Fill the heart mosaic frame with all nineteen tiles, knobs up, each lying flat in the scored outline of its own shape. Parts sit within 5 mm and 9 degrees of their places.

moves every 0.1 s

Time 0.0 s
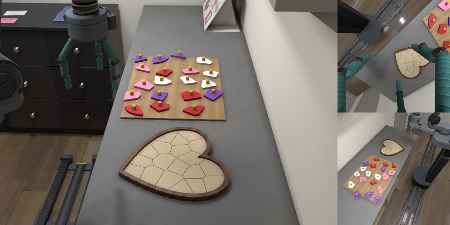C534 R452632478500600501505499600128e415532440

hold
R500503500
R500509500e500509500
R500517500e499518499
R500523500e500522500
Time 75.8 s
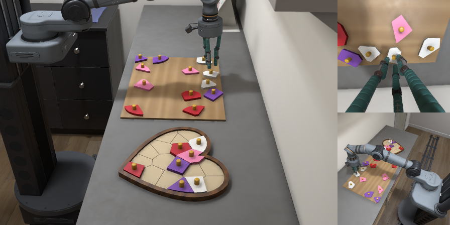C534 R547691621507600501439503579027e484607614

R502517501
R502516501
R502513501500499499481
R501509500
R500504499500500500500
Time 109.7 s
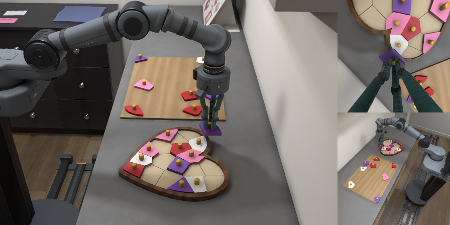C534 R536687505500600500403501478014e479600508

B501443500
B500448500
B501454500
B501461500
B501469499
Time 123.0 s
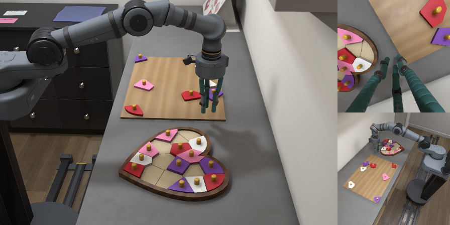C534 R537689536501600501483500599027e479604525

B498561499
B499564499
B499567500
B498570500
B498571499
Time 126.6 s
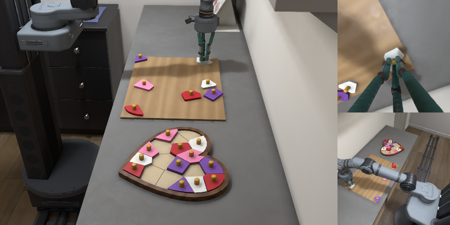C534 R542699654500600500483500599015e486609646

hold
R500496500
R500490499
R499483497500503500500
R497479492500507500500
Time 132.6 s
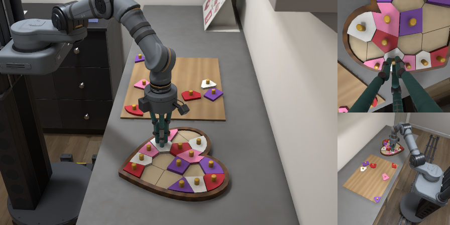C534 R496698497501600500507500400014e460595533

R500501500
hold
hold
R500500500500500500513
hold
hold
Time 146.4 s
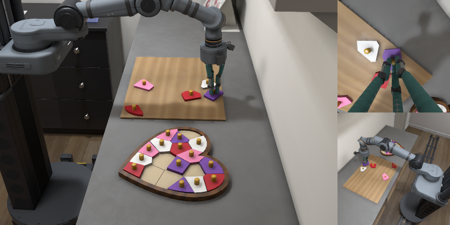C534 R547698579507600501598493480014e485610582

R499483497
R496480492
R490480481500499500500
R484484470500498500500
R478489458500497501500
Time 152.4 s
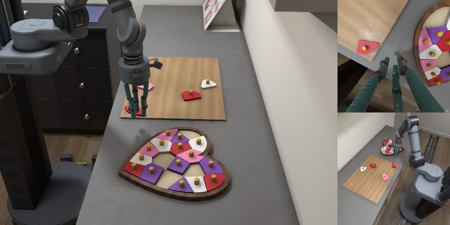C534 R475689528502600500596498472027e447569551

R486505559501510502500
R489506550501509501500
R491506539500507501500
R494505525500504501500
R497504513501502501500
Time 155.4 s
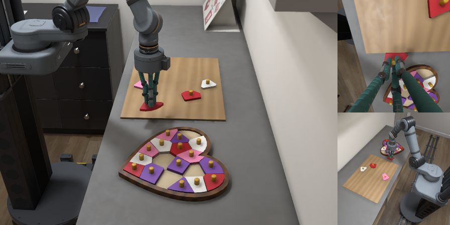C534 R487687537500600500573500569014e453569559

R524501480500452499500
R524501481500452499500
R525500481500452499500
R525500481500452500500
R524500481500452500500
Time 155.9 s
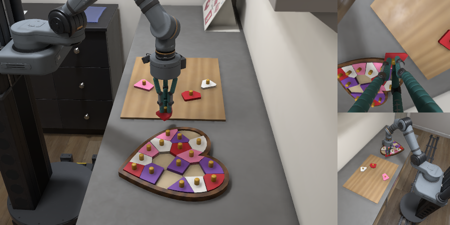C534 R501687527500600500490500600014e460576550

R524500481500452499500
R525500480500452499500
R525500480500453499500
R524502481500453499500
R523504482500455499500
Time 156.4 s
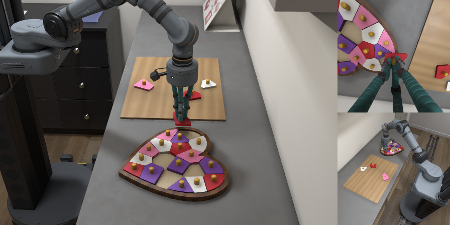C534 R514687517500600500416500555014e466587541

R520506484499462499500
R516509488499470499500
R510511492499480499500
R506511496500489499500
R503509498
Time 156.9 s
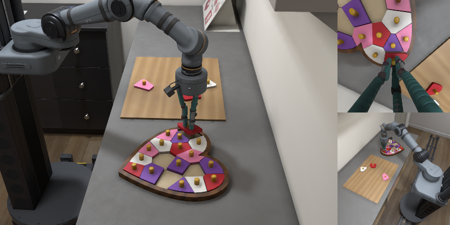C534 R520693512500600500401500516014e470598536

R501506499
R500503500
hold
hold
hold
R501502500
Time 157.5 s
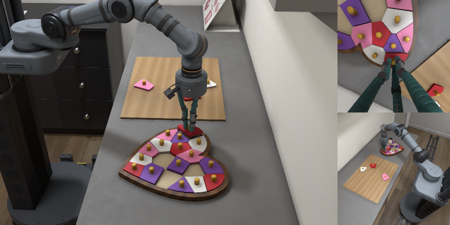C534 R520694512501600500401501517014e470599536

R501505500
R501508500
R500510500
R500508500
R499505500
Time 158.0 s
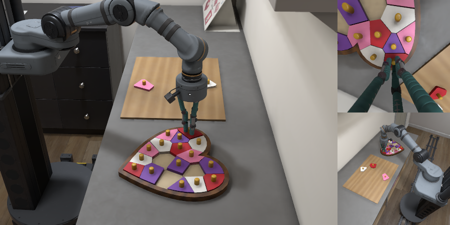C534 R521698512501600500401501517014e471601536

R499502500500499500500
hold
hold
R500500500500500500513
hold
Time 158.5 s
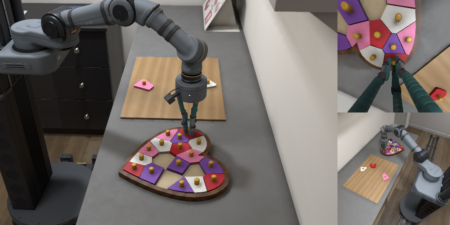C534 R520698512501600500401501516015e471601536

hold
hold
hold
R501496500
R501491500
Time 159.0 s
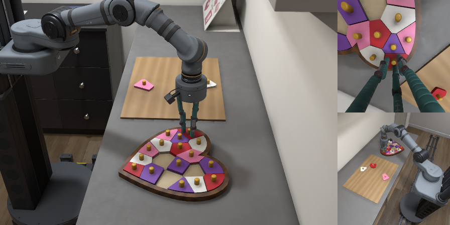C534 R520698512501600500401501516027e471601536

R501487503
R502484509
R505485521
R509487534
R513491547
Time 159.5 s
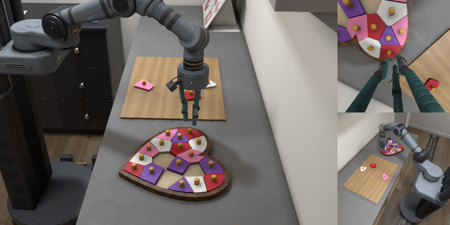C534 R522691519501600500401501516027e471595542

R515495556
R516498560500501500500
R517499561
R516500561
R517501562
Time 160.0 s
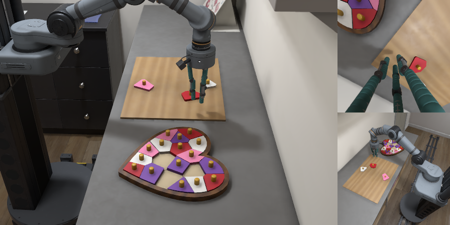C534 R530689550501600500401501517027e476593562

R517501562500500499500
R517502562
R517503561501500499500
R516505557
R513506549
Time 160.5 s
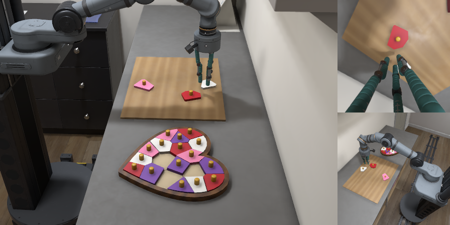C534 R540690587502600500401502517027e482601584

R511507539
R508505524
R504503512
R502501503
hold
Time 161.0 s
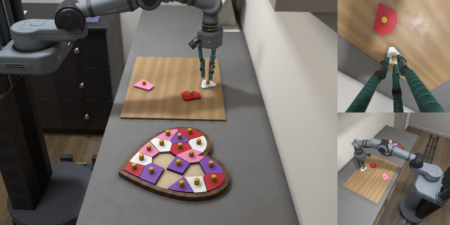C534 R543692599502600500401502517027e484608592

hold
hold
R500506501500500499500
R500511501500499499500
R500514501
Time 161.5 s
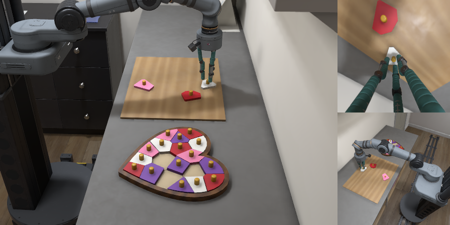C534 R543695600503600501401503516027e484608592

R501514500500500500481
R501510500
R501505500
hold
R500500500
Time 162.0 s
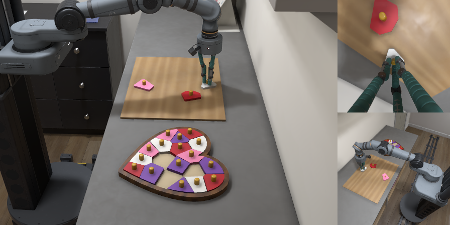C534 R543699600503600501401503516015e484611592

hold
hold
hold
hold
R500495500
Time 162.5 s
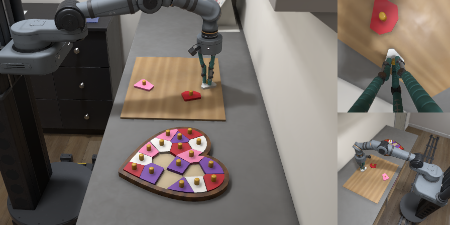C534 R543699600503600501401503516014e484611592

R500489500
R498483496
R497480491500501500500
R493480478500503500500
R489483464500505500500
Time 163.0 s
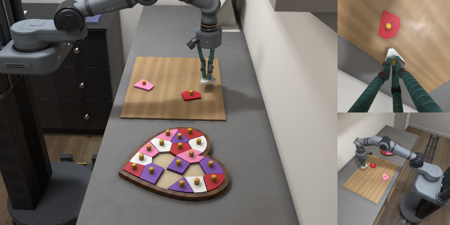C534 R542690595503600500402503518014e482603589

R485488450500507501500
R482492441500508501500
R481497436500509501500
R480499434500510501500
R480500435500509501500
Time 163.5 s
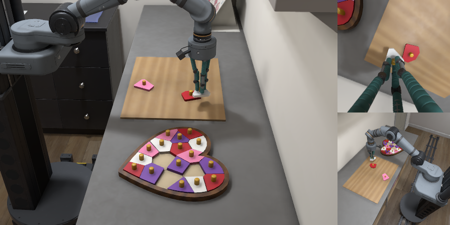C534 R533687563503600500406503533014e476591568

R481500438500508501500
R484500447500507501500
R488500459500506501500
R492500475499504500500
R496500487499502500500
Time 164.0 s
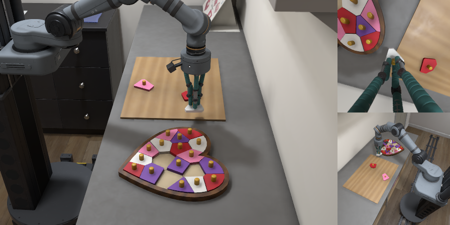C534 R525687537502600500411502545014e472590552

hold
R500500499
hold
hold
hold
B500494500
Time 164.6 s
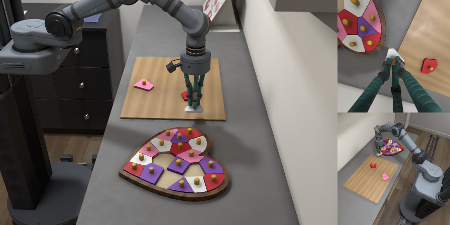C534 R525687536502600500411502545014e472590552

B500483500
B501470500
B502459500
B501449500
B501443500
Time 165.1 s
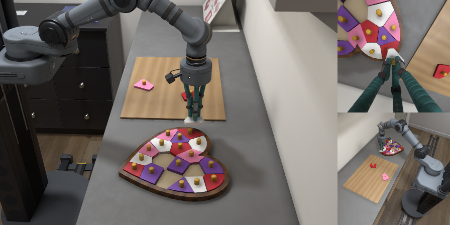C534 R524687519502600500411502545014e471590534

R499499499 B502438501
B502436501
B502437500
B501441500
B501446500
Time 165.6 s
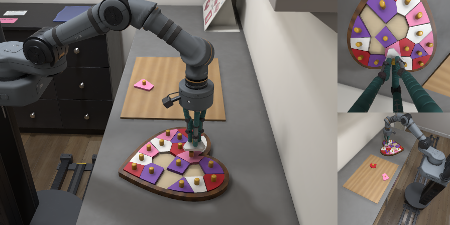C534 R523687481502600500411501545014e470590500

B502453500
B501463500
B500474500
B500487500
hold
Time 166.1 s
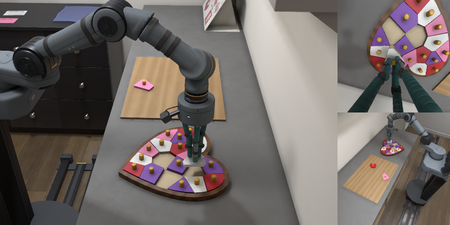C534 R522687466502600500411502545014e469590482

hold
hold
hold
hold
hold
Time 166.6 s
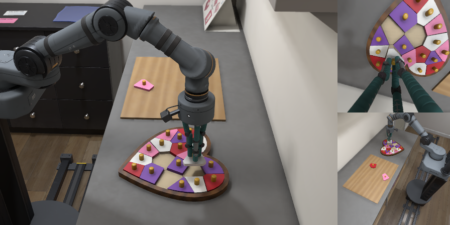C534 R522687467502600500411502545014e469590482

hold
R500505499
R499512498500500499500
R499518498
R500521498
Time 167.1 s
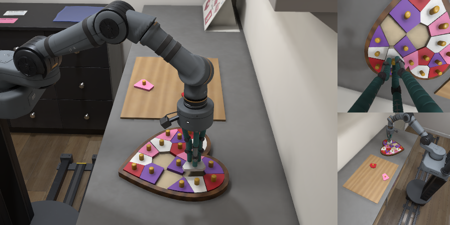C534 R522693466502600500411502545014e470591482

R500519499
R501514500
R500508500
R500505500
hold
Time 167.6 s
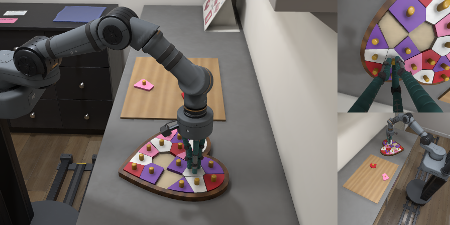C534 R522698466503600500411502545014e471595481

hold
hold
R500500500500500500513
hold
hold
hold
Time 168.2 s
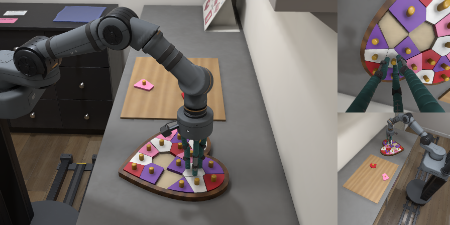C534 R522698466503600500411502545027e471595481

hold
hold
R500498500
R500494500
R500489502
R500485506500501500500
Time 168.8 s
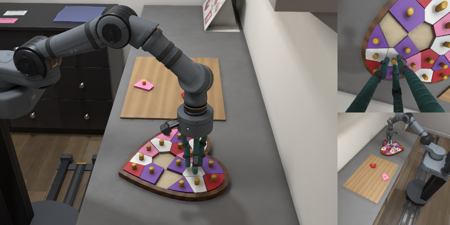C534 R522696466503600500411502545027e471594481

R501484516
R501486530500502500500
R502489545500503501500
R503492557500504501500
R503496565500505501500
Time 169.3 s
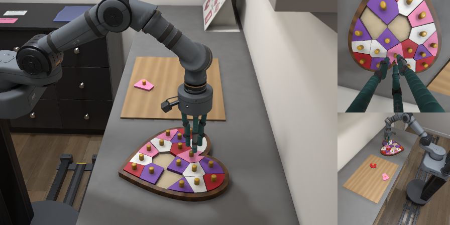C534 R523689485502600500413502549027e470587494

R502499568500505500500
R502500568500505500500
R502500568501505501500
R502500569501505501500
R503500569500505500500
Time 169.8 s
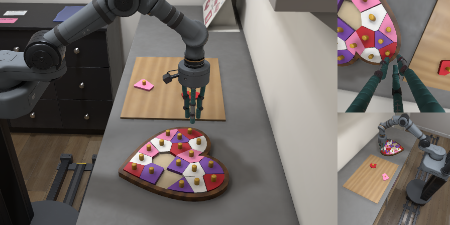C534 R523689523501600500418501558027e471586517

R503500569500504500500
R502501568501504500500
R503503567501505500500
R503505566500505500500
R503506560500504500500
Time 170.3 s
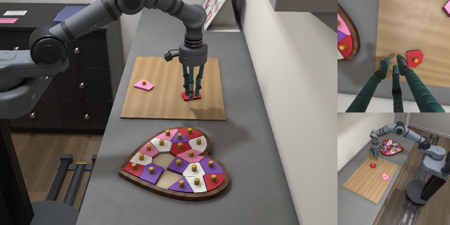C534 R524690560501600500424501565027e472595542

R502506549501504500500
R502506534
R501504520501501500500
R501503509
hold
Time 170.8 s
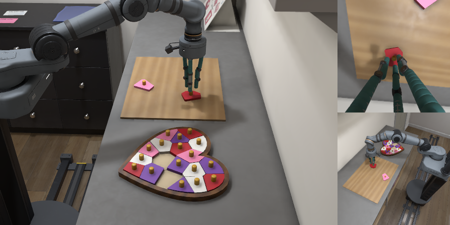C534 R524692577500600500427500568027e472604553

hold
hold
hold
R500505500
R500510500500500499500
